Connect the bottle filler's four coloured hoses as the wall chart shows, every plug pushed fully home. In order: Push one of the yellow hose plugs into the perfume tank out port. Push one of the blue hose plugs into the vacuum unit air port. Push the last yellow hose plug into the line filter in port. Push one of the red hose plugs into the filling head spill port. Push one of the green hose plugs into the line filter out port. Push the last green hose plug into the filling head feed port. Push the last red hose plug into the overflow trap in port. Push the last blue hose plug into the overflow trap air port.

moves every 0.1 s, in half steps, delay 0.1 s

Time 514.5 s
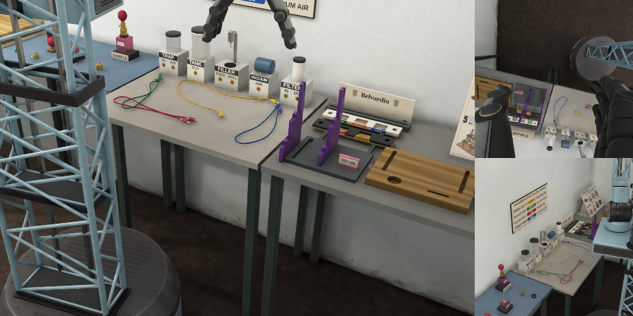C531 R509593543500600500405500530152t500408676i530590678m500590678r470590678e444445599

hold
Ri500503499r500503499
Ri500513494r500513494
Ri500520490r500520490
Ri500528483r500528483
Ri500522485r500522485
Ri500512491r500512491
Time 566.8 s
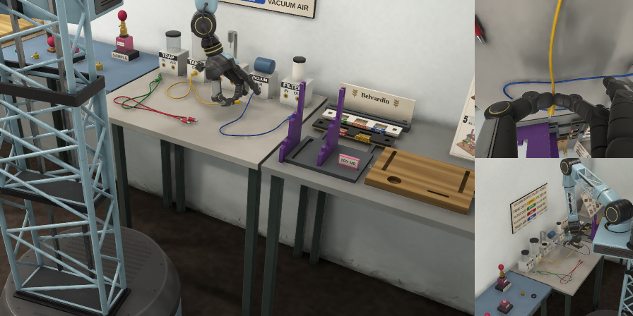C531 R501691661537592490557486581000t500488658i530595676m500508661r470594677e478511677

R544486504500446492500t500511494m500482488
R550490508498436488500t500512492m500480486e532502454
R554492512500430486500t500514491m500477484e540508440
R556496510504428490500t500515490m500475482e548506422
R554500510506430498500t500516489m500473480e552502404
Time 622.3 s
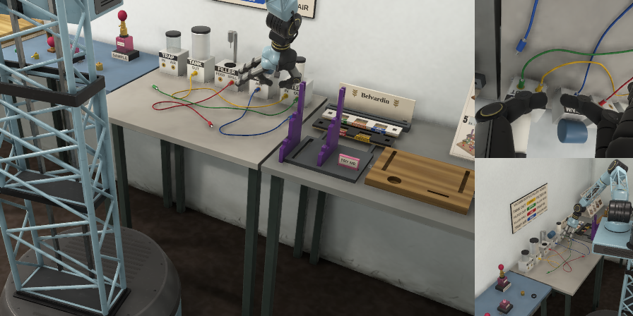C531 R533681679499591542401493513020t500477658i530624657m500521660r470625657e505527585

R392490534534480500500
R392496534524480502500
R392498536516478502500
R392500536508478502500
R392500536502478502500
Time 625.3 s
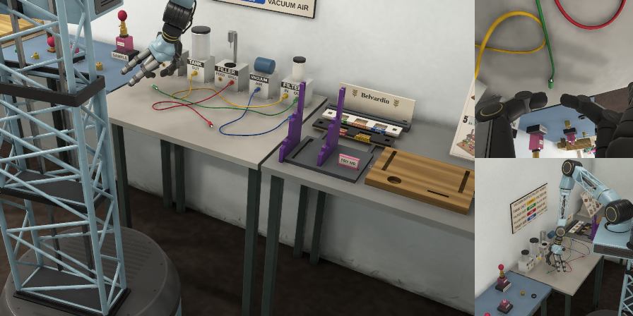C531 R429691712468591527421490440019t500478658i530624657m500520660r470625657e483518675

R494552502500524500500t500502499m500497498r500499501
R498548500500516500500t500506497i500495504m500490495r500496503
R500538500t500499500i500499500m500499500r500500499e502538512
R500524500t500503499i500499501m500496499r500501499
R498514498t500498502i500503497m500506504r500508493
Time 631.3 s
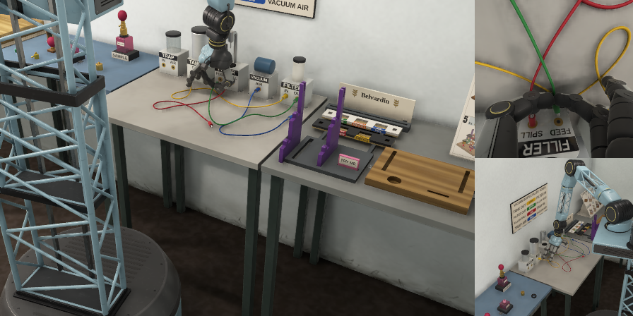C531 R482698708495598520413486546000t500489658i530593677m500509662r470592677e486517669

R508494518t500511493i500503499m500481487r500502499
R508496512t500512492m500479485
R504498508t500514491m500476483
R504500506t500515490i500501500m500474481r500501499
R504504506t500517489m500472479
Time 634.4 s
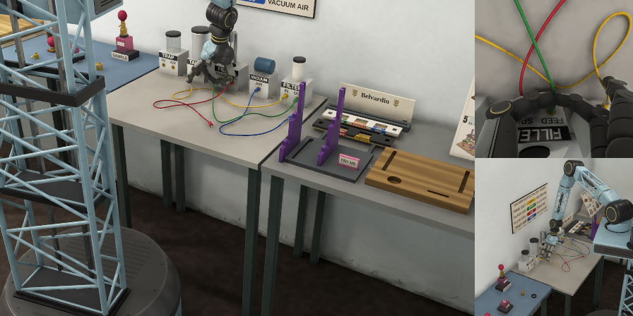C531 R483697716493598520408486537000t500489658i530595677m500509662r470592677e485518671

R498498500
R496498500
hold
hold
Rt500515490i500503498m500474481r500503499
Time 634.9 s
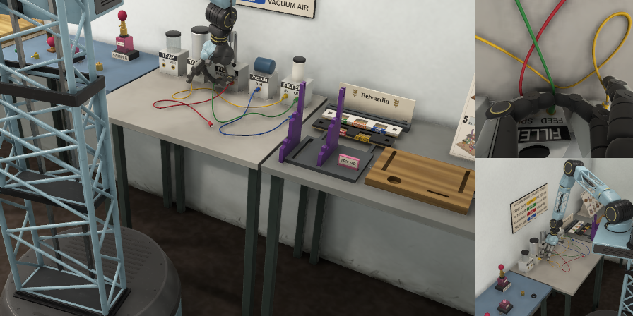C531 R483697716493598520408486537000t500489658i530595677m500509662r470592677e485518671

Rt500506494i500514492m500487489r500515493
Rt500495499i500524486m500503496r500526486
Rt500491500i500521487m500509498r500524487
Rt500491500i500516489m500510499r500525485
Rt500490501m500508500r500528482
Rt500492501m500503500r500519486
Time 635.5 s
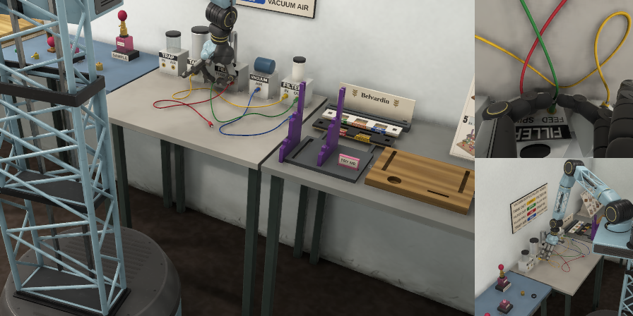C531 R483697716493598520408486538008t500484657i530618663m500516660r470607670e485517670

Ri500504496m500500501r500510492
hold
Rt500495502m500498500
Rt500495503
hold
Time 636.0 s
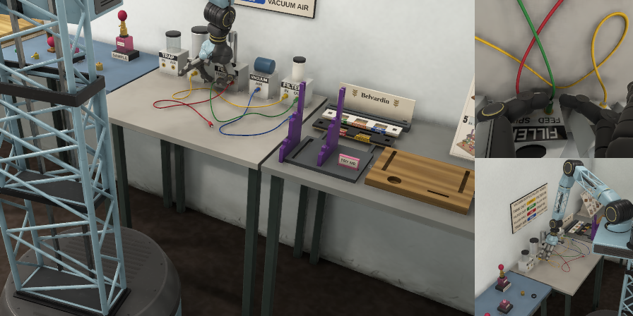C531 R482697716493598520408486537014t500480656i530624657m500518660r470625656e484517672

Rt500495503r500500501
R506500498t500493503m500502500
R506488496498500498500t500492503m500503500
R504474494498500494500t500491503
R500460492496500492500
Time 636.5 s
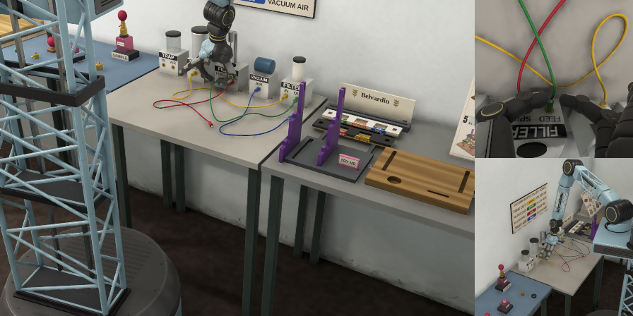C531 R482695716495598519408488537020t500476659i530625657m500519660r470624657e484516672

R494454486498502492500t500501499
R494456470508506490500t500504498
R492466450520514488500t500505498
R494478436528530484500e536490438
R494486438532544482500e542510442
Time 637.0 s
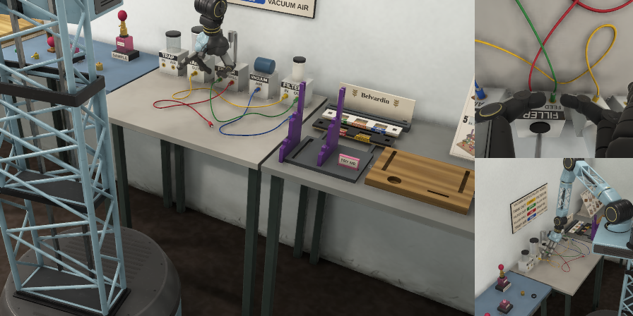C531 R481685708505596527410493543021t500476658i530625657m500520660r470624658e479505672

R494492438530556480500
R496494434526564480500
R498498428520570482500e524550498
R498500426512574484500e518550508
R498502428506576488500e512550512
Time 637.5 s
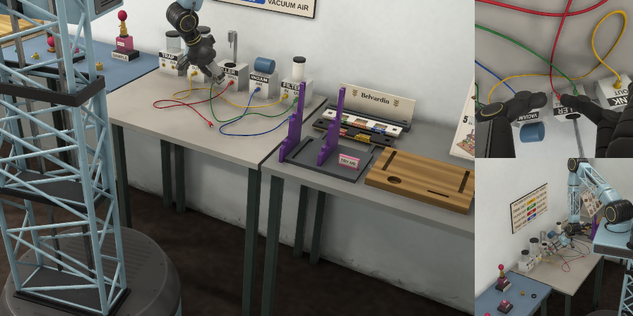C531 R481683692537586535442491581020t500477658i530625657m500520660r470624658e487511664

R496502430504576490500
R498504430502578492500
R498506430500578494500e506532510
R498508434500578502500e514520486
R498510436502576512500e524502456
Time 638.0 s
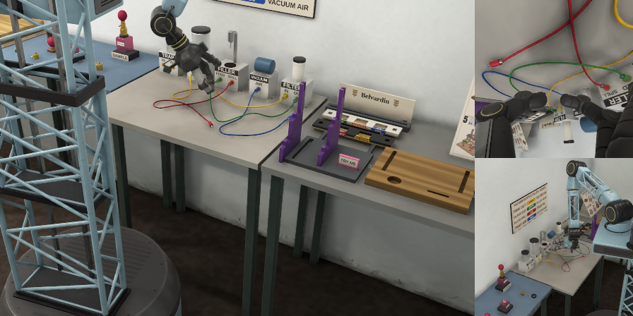C531 R481684674556582506504491599020t500477658i530625657m500520660r470624658e489520666

R500510438506574520500e530486430
R500510442512574526500e536480404
R500512444516574524500e538482396
R500512444516574520500e536490394
R500516452512572512500e530506414
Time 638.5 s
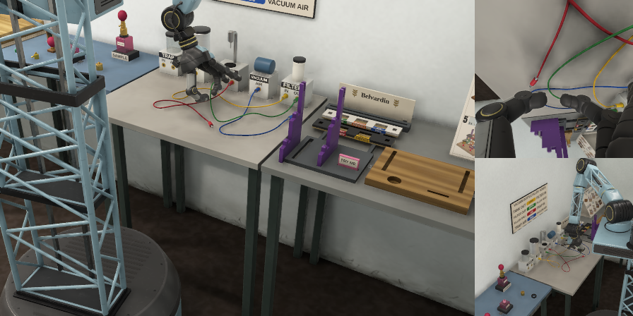C531 R481686658536591482564489576020t500477658i530625657m500520660r470624658e497518648

R500518464508566506500e522514438
R498518476504552502500e514520464
R500516486500538500500e510518480
R500510494498524500500
hold
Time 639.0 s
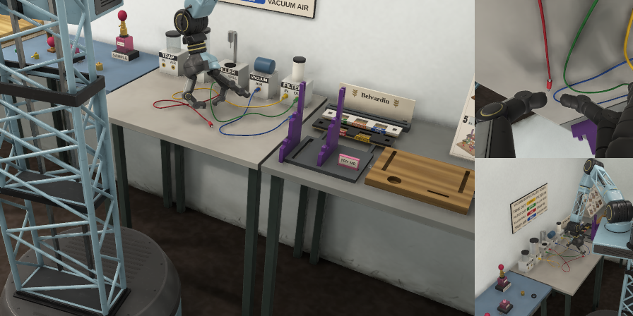C531 R481691650522594473592489538020t500477658i530625657m500520660r470624658e503522633

R500500502500502500500
hold
hold
R498516500500496500500t500501500m500498500
R496534500498492500500t500499500m500499500
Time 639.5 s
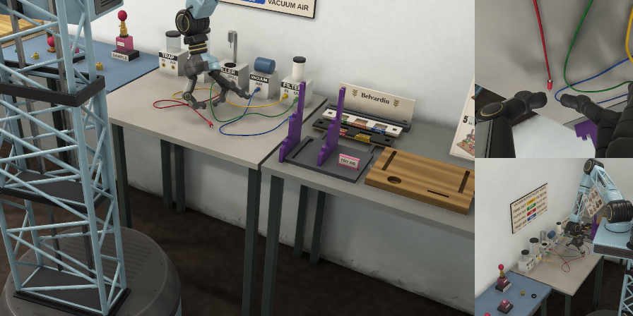C531 R481691651521594472593489535020t500477658i530625657m500520660r470624658e503522633

R496550498496490500500t500503498i500497503m500493497r500499500
R498554500498490498500t500501500i500500501m500499500r500501499e510558516
R498548500498492498500t500501500m500499500e510554508
R498536500t500506498i500496503m500492497r500501499e508540502
R500522500t500501501i500500499m500500501r500503497e502524506
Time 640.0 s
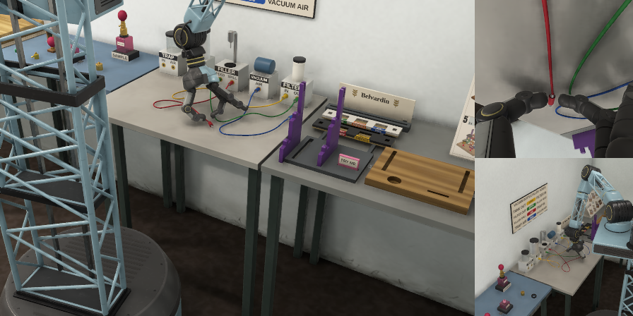C531 R480703650524593472590490542015t500478657i530624658m500517659r470622660e505534637

R500512500t500502500i500502498m500498500
R500506500t500500501i500503497m500505502r500505496
Rm500503501
Rt500499502i500503497
Rt500501502i500507494m500496501r500501499
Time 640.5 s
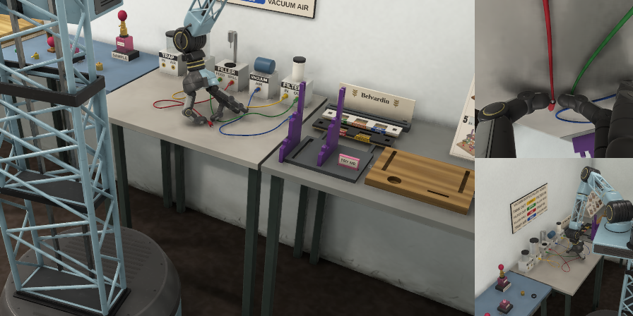C531 R480705650524593472590490543012t500482656i530618663m500517660r470624657e505537638

R500504500t500504502
Rm500495500
Rm500495500
Rt500503502m500495500
Rt500502501m500495500
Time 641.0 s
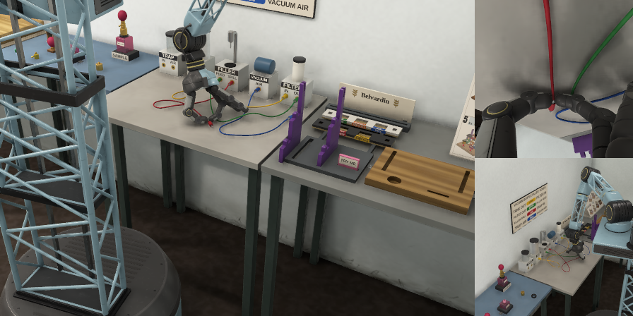C531 R480705650524593472590490543001t500486657i530625657m500511660r470625657e505537638

Rt500503501m500496499
Rt500501499i500499500m500494496r500499501
Rt500508496i500496503m500484490r500495504
Rt500513491i500493506m500475482r500493506
Rt500515491i500493506m500473481r500493506
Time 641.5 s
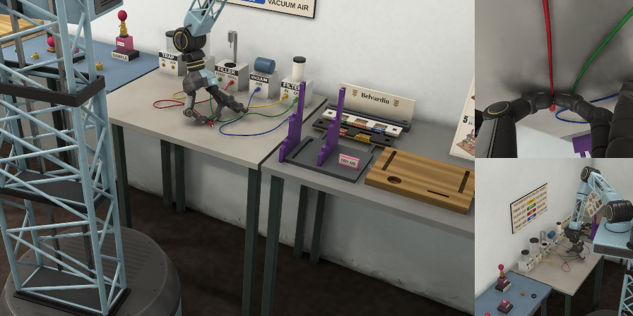C531 R480705650524593472590490543000t500487657i530619662m500509661r470622659e505537638

Ri500494505m500473480r500492506
Ri500493505r500492506
Ri500493505r500492506
Rt500516491i500493505r500492505
Ri500493505r500492505
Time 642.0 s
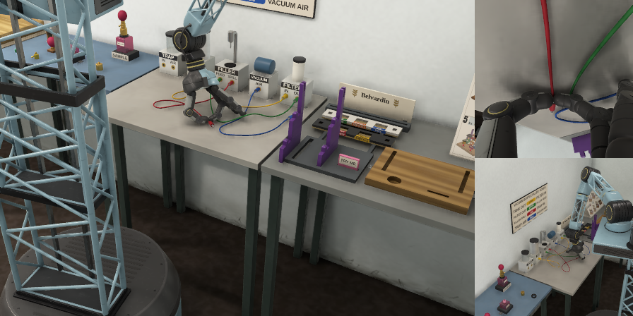C531 R480704651525593472590489543000t500487657i530615665m500509661r470611668e505537638

R500498498
R500488498m500472479r500494503
R496470502500498502500
R492450506500496500500i500495503m500474481r500495503
R490444512500488498500t500511494i500495503m500479486r500493503e488448506
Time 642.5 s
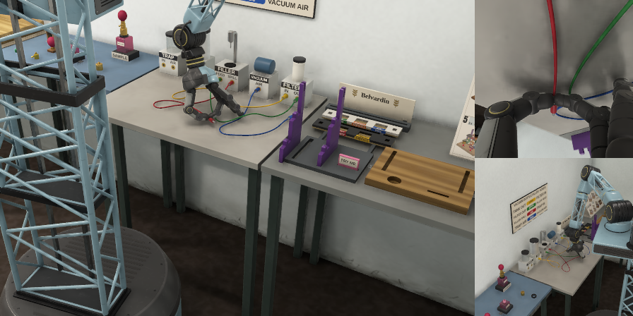C531 R480701651524593473589489543000t500489657i530609669m500508661r470601674e504534638

R488454514502480498500t500507496i500494503m500484490r500493503
R488468516502474498500t500508496i500494503r500496502
R486480518502476496500r500497501
R486488516500482496500t500507496i500495502
R492496510i500495502m500485490r500499500
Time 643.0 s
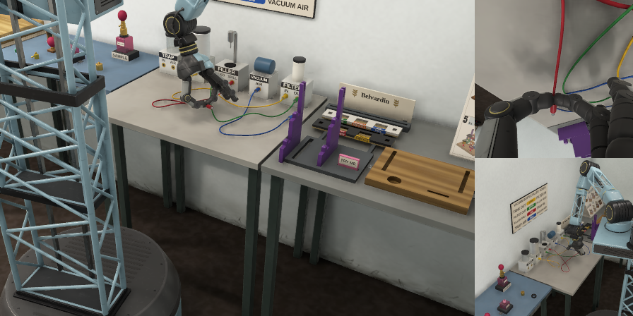C531 R477691655531593479580486558000t500488657i530601674m500508662r470594677e501525641

R500498502500498500500
Ri500496502r500502499
R500500500i500497501
hold
R494494506500496500500
R486482518500490500500e494488508
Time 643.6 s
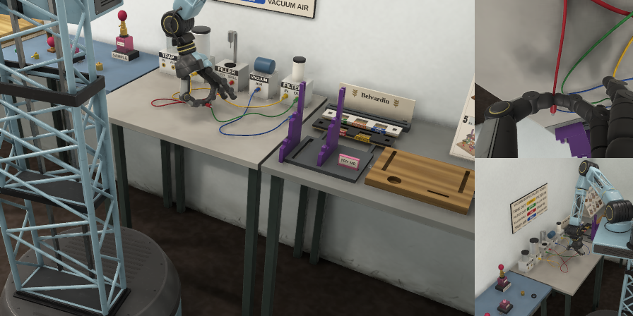C531 R476691656532593479579486560000t500488657i530594676m500508662r470594676e501524642

R472472534500482500500e486480526
R462466550500472500500e478474544
R452466564498462498500e466474572
R446472574494458494500e456488594
R442480578492456488500e454512604
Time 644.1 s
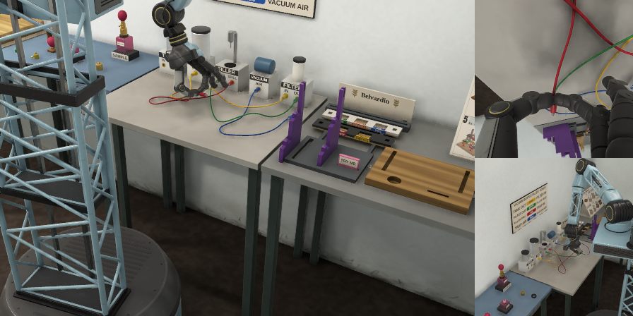C531 R469684665535592486566486574000t500488657i530594676m500508662r470594676e496520651

R442486578490456482500e450528612
R446492574488456478500m500484490e438538622
R448498572490456476500t500509495i500501500m500482488e424538628
R448502574492456474500t500511493m500479485e414544626
R446504576496454476500t500513492m500476483e410542616
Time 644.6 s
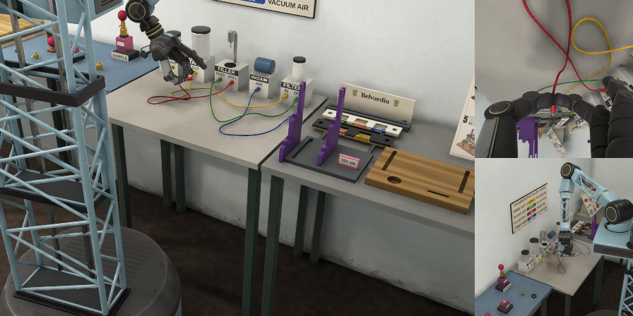C531 R456681684553585495532486594000t500488657i530594676m500508662r470594676e482525679

R444508578498450480500t500514491m500474481e412536602
R444510578500448486500i500499500e420530582
R446512578500448492500t500511493i500498501m500479485r500499501e432522562
R448514578500446498500t500510494m500481487e452506542
R450514578498446506500t500512493m500479485r500499500e466490524
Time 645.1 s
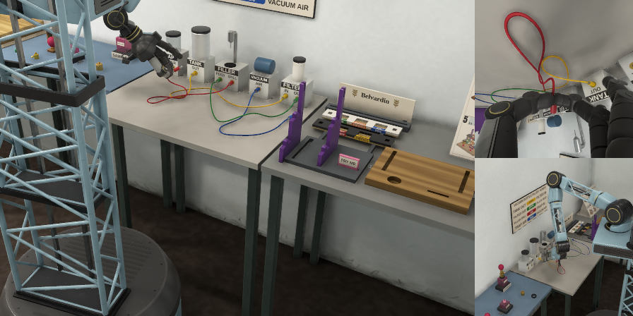C531 R442683704562576518488486598000t500488657i530594676m500508662r470594676e462533702

R452516574496446516500t500513492m500476483e486472504
R456518572490446524500t500515490i500501499m500474480r500501499e504456486
R460520566484446530500t500516489m500472478
R466520564480448534500
R470520558476452534500e516448470
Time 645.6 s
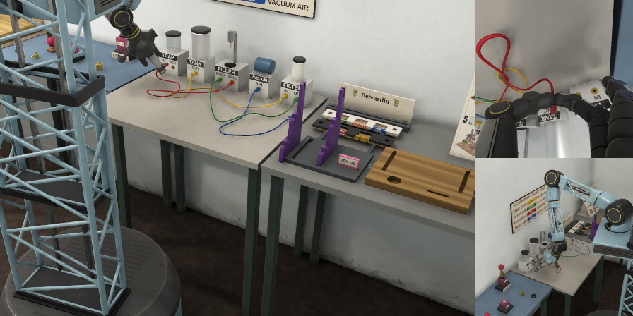C531 R430688723538585537446488583000t500488658i530594677m500508662r470594676e457527704

R476520554474454532500e526466468
R480522550474456528500e510478484
R486526548476458526500e474480512
R490524544482462520500
R496520536488470512500
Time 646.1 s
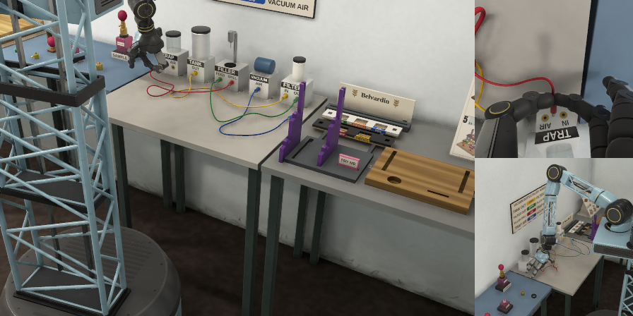C531 R422694736504597526420487559000t500488658i530594676m500508662r470594676e456519702

R502516520494482504500
R502508508498492502500
Rt500515490m500474480
Rt500512493i500497501m500478485r500497501
R500500500t500509495i500495502m500483489r500495502
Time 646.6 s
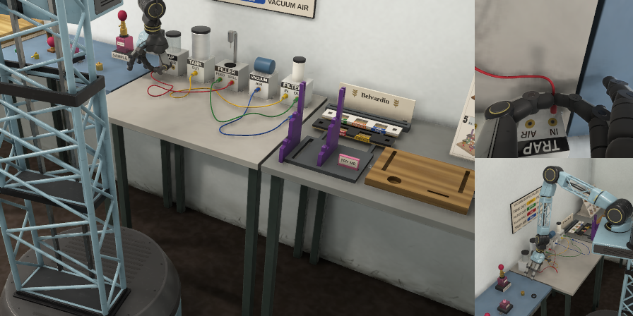C531 R422698741495598520413486547000t500488658i530594676m500508662r470594676e450518706

R500500502t500508495i500498501m500485490r500498501
R504498508500504500500i500501500r500501500
R508496516500506500500t500508495
R508496516i500502499r500502499
R506498512
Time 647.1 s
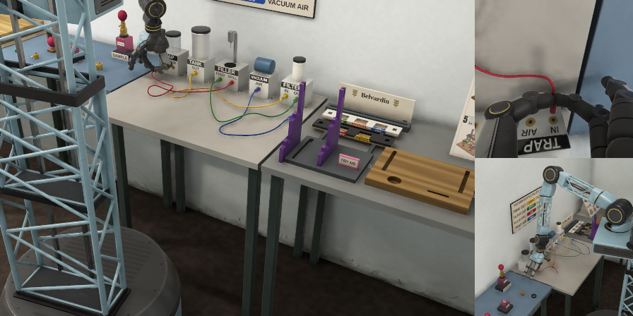C531 R423697742496598520414486549000t500488658i530593677m500508662r470593677e449518707

R506498506
R504500506i500501500r500501500
R502502506
R502504506
R504502506
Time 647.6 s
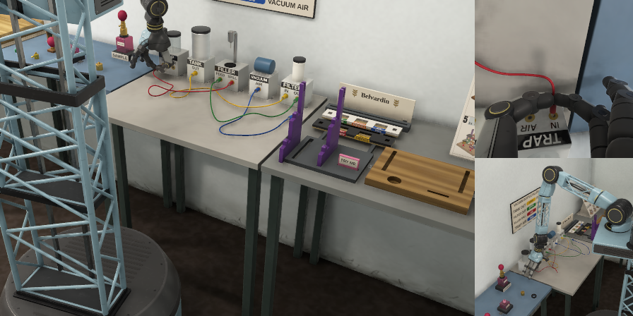C531 R424697745496598520414486549000t500488658i530595676m500508662r470594676e447517708

R504500508
R504496508500490498500
R502494506500482498500t500510494m500482488
R502494504500484500500t500512493m500480486
Rt500513492m500477484
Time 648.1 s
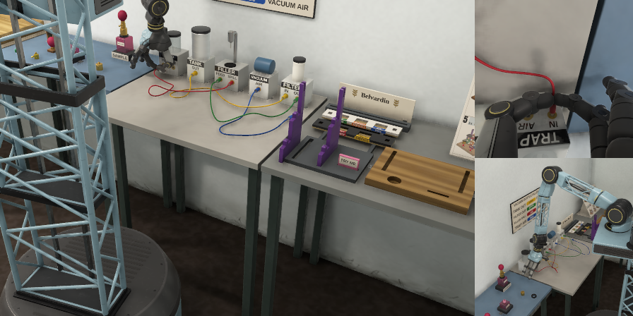C531 R424697746495598520411486544000t500488658i530595676m500508662r470594676e445517709

Rt500515490m500475481
Rt500516489m500473479
Rt500517489m500472478
R504500506
R508500510
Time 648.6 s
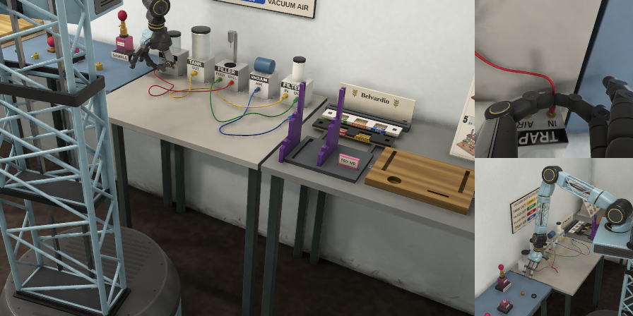C531 R424697746494598520410486541000t500488658i530595676m500508662r470594676e445517708

R510498516
R512498520
R512498520
R512498522
R514498522
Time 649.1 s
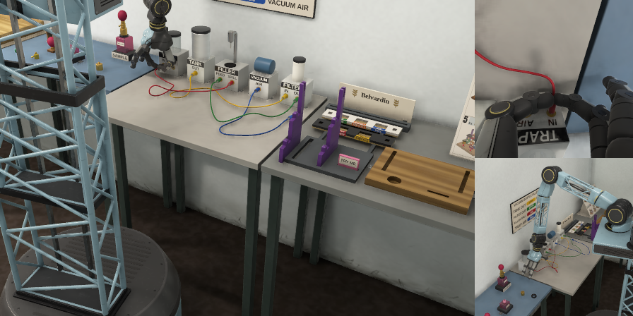C531 R425697747493598519410486541000t500488658i530595676m500508662r470594676e444517709

hold
hold
hold
R506498508
R502498504
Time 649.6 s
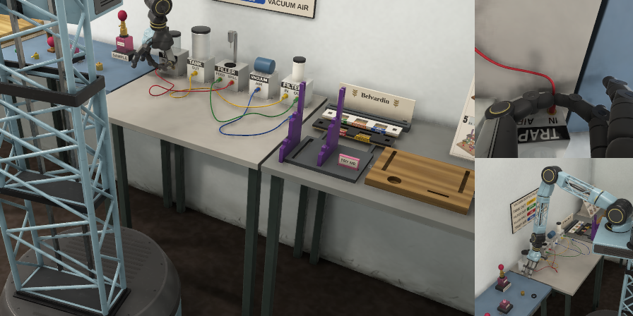C531 R425697748493598519410486541000t500488658i530595676m500508662r470594676e444517709

R500500500
R500500498
hold
Rt500516490i500499500m500473480
Rt500512492i500497501m500478485r500497501
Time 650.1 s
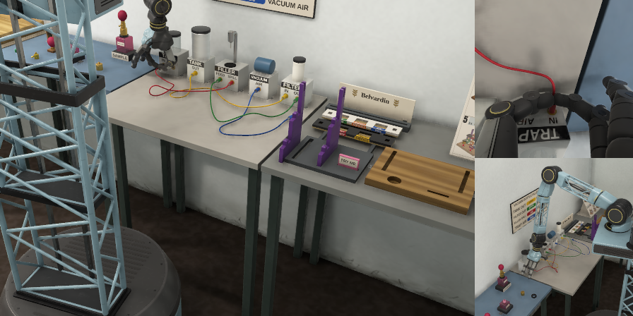C531 R425697747494598520410486541000t500489658i530595676m500508662r470594676e444517709

Rt500509494i500495502m500483489r500495502
Rt500508495i500498501m500484490r500498501
Rt500507495i500503499m500486491r500503499
Rt500501497i500516492m500495494r500516492
Rt500494499i500523487m500506497r500522488
Rt500492500i500523486m500510498r500526483
R498498498t500492501i500516489m500510500
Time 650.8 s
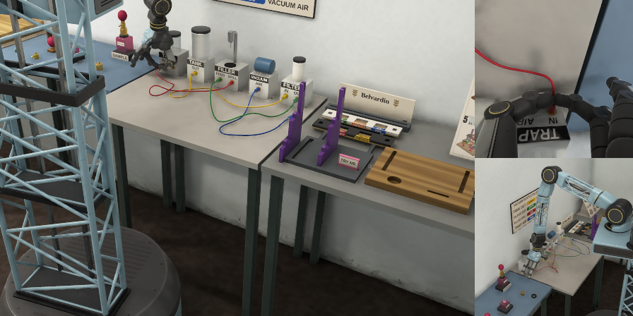C531 R425697748494598520410486541000t500487657i530604671m500509660r470605671e444517709

Rt500495501i500512491m500506501r500512490
Rt500498500i500508494
hold
hold
hold
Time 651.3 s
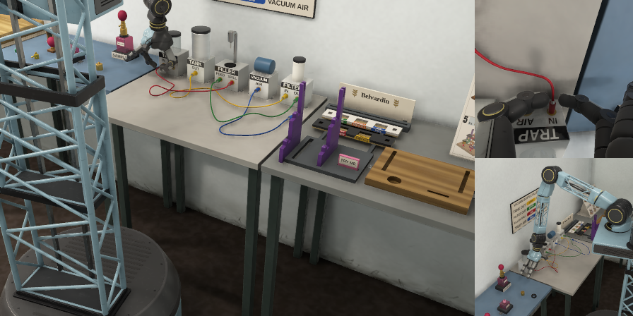C531 R425697747494598520410486541014t500480658i530625657m500518660r470624657e444517709

R500488500500500496500t500497500i500501499m500503500
R498472498498500492500
R496458494496500490500
R498454488496500490500i500502498
R512452476502500492500
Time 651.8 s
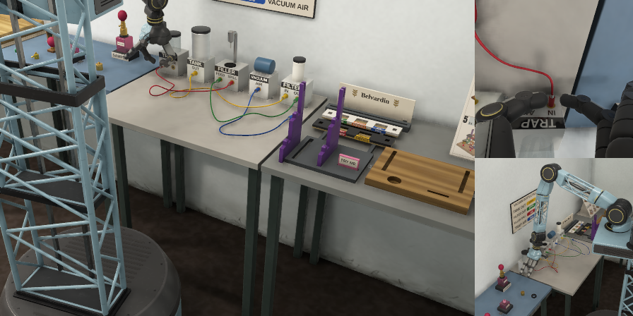C531 R424691747499598518409491541019t500478658i530623658m500520660r470624657e438511710

R526454460508500492500
R544464448514502492500
R552474446520502490500e600490434
R560480446524502488500e594502438
R570482442528502488500e582506442
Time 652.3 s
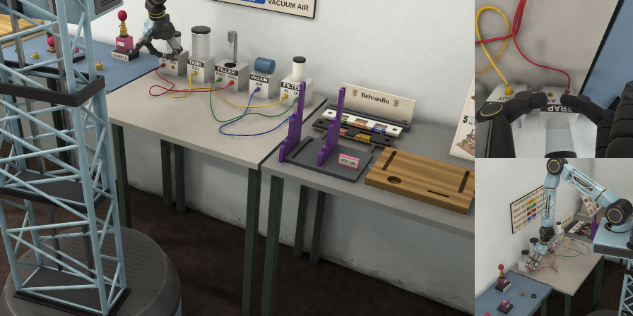C531 R434682736507596529409494542020t500477658i530623659m500521660r470624657e448503700

R580486436530502488500e576512446
R586490430530502488500e586524436
R588492430526504488500e594530426
R590494432522506490500e594530416
R590496432518508492500e584526414
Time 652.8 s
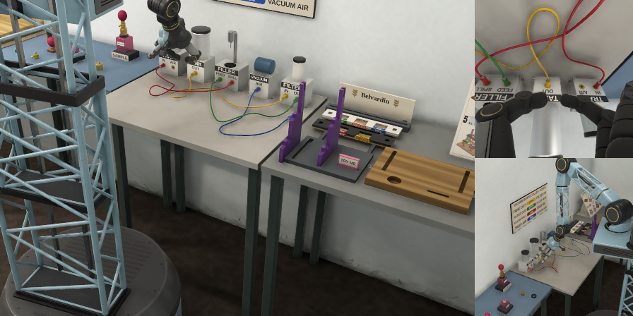C531 R455678721517585549410493542020t500477658i530623659m500521660r470624657e469506685

R590500434514508494500e574520414
R592500434508508496500e564512414
R592500434506508496500e556506414
R592502434504508498500e550504412
R590504434504508498500
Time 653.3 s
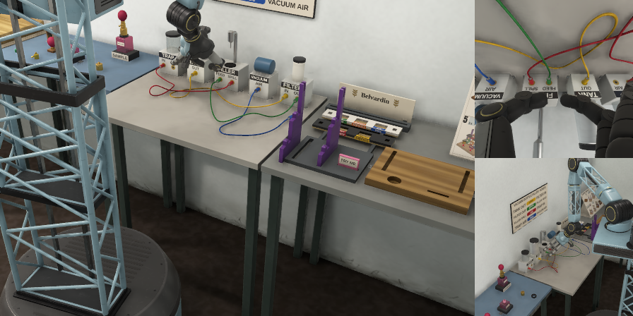C531 R478678704524580556412493548020t500477658i530623659m500521660r470624657e486510664

R592502436504510498500
R590504436504510498500e536504416
R592504438504510498500
R592506436502510500500
R592508438498510504500
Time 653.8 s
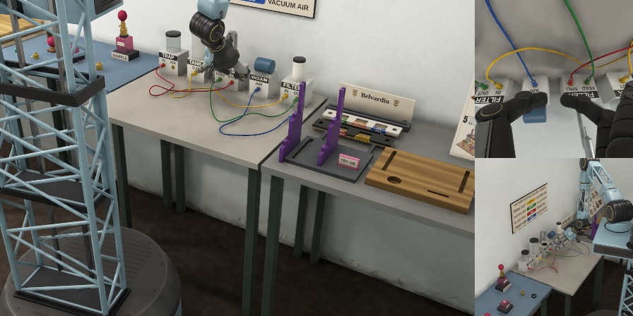C531 R501679689529577556416492554020t500477658i530623659m500521660r470624657e496510642

R590508438492510506500e512490434
R590508436488510508500e508488438
R592510436486510512500e508488438
R592514440482510516500e508494438
R590518440480510520500
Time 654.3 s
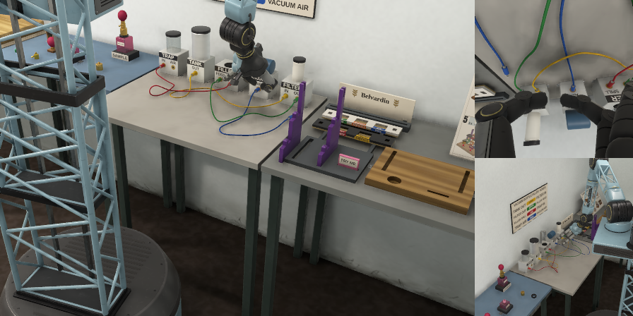C531 R524681673528584547422491562020t500477658i530623659m500521660r470624657e500509626

R586520442478510520500
R578522446480510518500
R564526458486510514500
R542530470492510508500
R524526484498508504500
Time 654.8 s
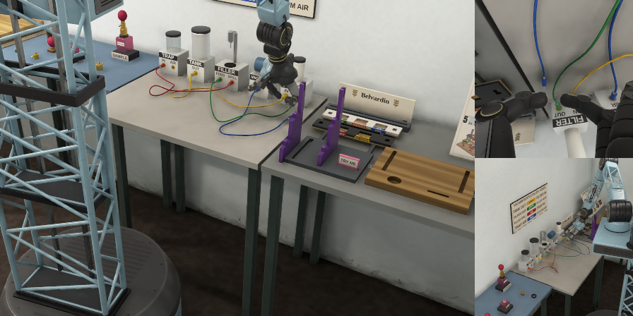C531 R543687660518593532429490570020t500477658i530623659m500521660r470624657e503514607

R508516496500504500500
hold
hold
hold
R500516502500496500500t500501500i500502498m500499500
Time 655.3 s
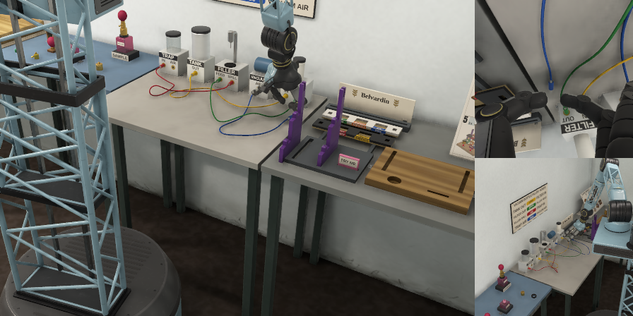C531 R545690658518593531431490572020t500477658i530623659m500521660r470624657e505518605

R502534502500492500500
R500550502502490500500t500504498i500500499m500494497r500498502
R500552502502492498500t500501500i500503498m500499500r500501500
R500548500500494498500t500502500i500503497m500497499r500500501
R500536502t500506498i500501499m500491496r500495505
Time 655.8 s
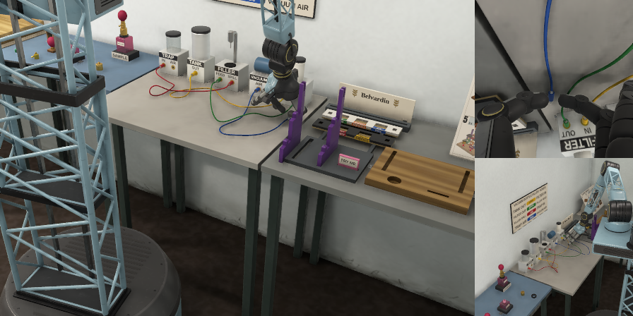C531 R545700658517593533427489567014t500479657i530622660m500517659r470625657e507526602

R500522500t500499501i500502498m500500501r500499500
R498514498t500503499i500498502m500495499r500499501
Rt500498502i500502498m500505503r500504496
hold
Rt500500502m500500502
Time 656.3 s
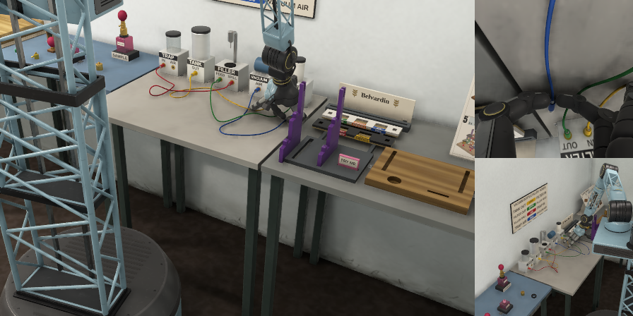C531 R545704658517593532426490567009t500482657i530624658m500514659r470622660e508531604

Rt500503501m500496500r500503497
Rt500504501m500495500
Rt500504501m500495500
Rt500503501m500495500
Rt500503501m500495500
